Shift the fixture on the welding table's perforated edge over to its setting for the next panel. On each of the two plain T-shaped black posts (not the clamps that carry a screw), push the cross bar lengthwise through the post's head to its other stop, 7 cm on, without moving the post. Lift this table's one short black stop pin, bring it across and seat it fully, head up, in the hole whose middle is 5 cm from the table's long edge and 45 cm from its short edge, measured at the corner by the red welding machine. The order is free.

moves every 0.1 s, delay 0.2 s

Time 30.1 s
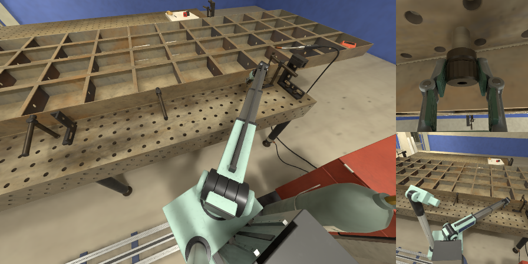C555 R616681517495585552400500491039e607631467

R543499434500511500500
R544498434500512500500
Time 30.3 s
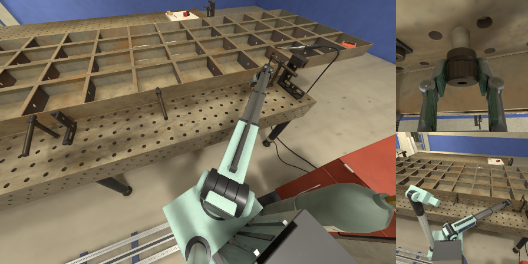C555 R622681507498585552400500497039e611631457

R543498434500512500500
R543498434500512500500
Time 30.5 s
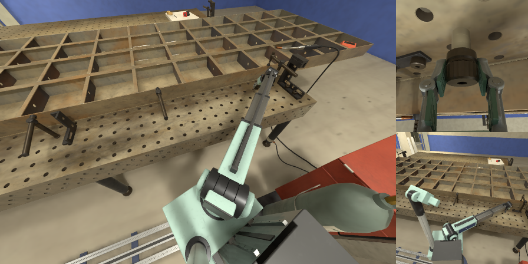C555 R629681497501585552400500503039e615631448

R543498434500513500500
R543499434500513499500
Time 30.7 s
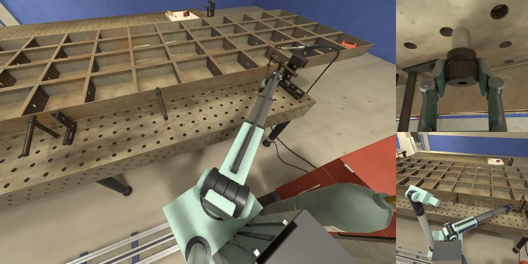C555 R635681487504585552400499509039e619631438

R542499435500513499500
R541500437500512500500
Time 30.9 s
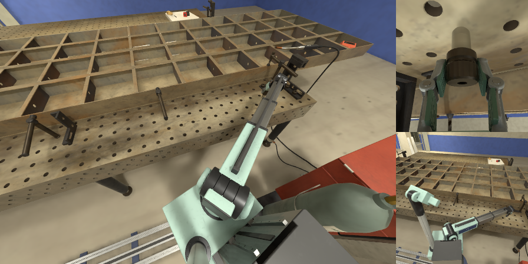C555 R642681477508585552401499516039e623631429

R536504445500510500500
R530511454500508500500
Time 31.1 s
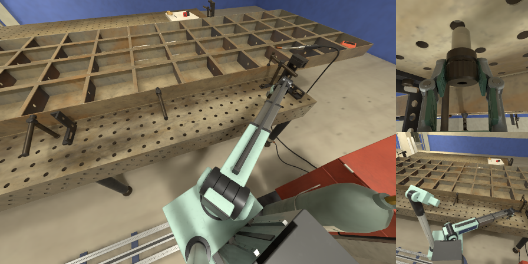C555 R649681467512585551403500523039e626631420

R521516467
R512519480
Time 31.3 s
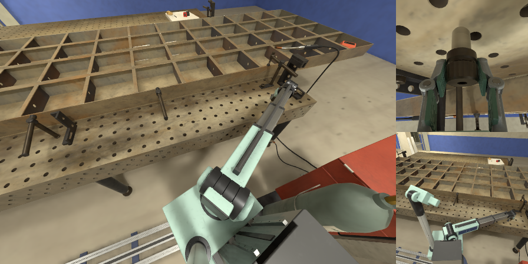C555 R654682459514585551404500528039e630632412

R506517490
hold
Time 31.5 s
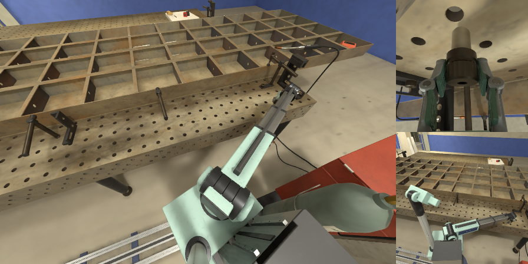C555 R658684454516585550405500531039e632634407

hold
hold
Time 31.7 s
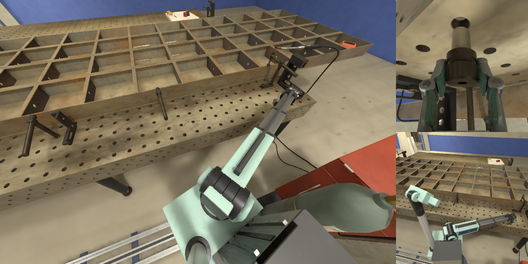C555 R658688452516585550405500531039e633636405

hold
R499500499
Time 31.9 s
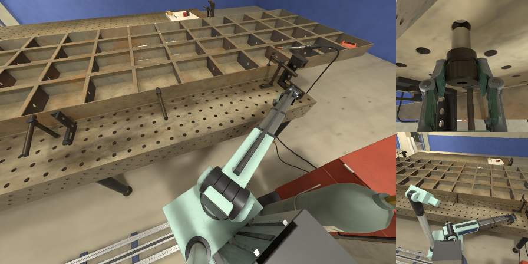C555 R659688452516585550405500531039e633638405

R499502498
R499505498
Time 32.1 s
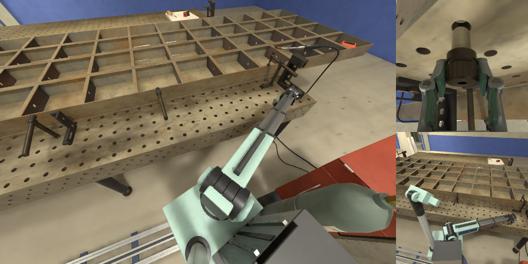C555 R659688452516585550405500531039e633638405

R499508499
R500513499
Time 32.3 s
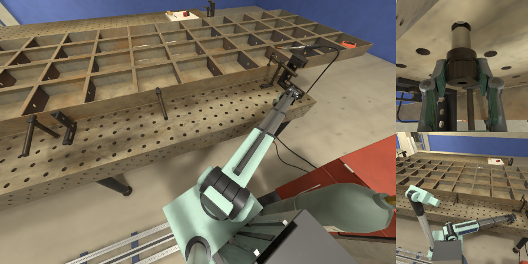C555 R658689452516585550405500531039e633638404

R500517500
R500520499
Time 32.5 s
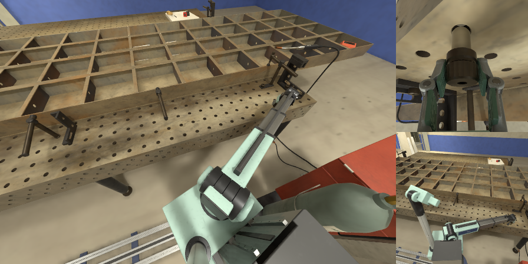C555 R658690452516585550405500531039e633639404

R500521499
R499519499
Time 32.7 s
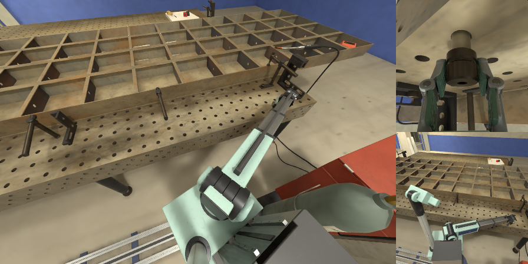C555 R659693452516585550405500531039e633641404

R499516500
R499511500
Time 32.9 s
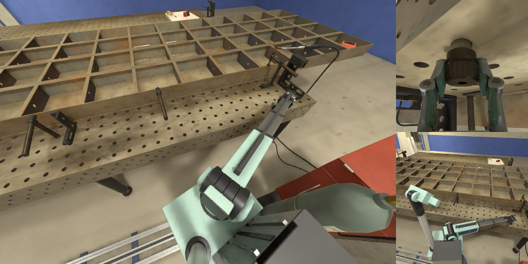C555 R659697452516585550405500531039e633644404

hold
R500501499
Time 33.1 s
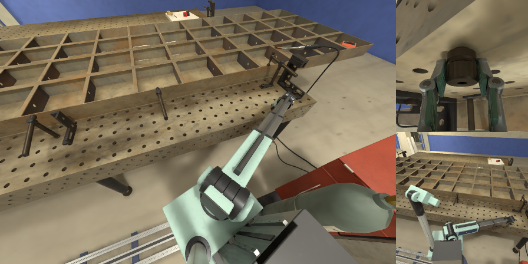C555 R658700452516585550405500531039e633647404

hold
hold
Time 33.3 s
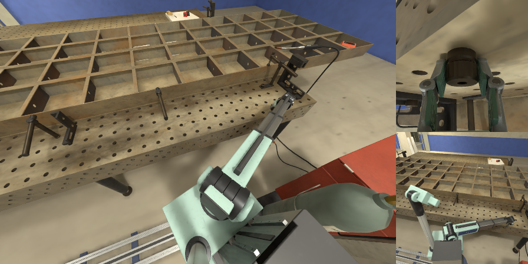C555 R658700452516585550405500531039e633648405

R500502499500500500535
hold
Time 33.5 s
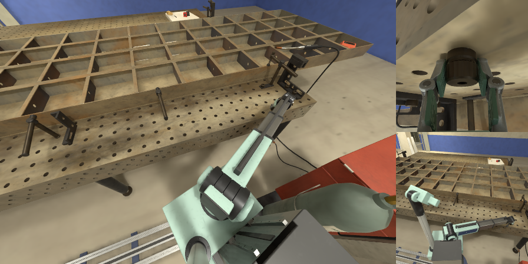C555 R659700452516585550405500531039e633648405

hold
R500502500
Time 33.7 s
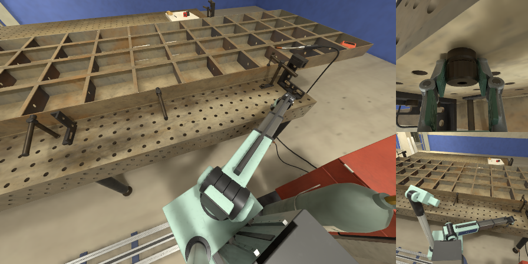C555 R659700452516585550405500531039e633648405

hold
hold
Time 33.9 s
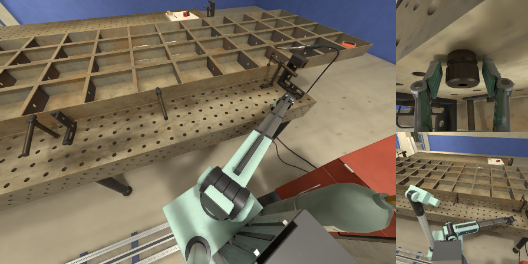C555 R658701452516585550405500531066e633648404

R499494497
R497482490
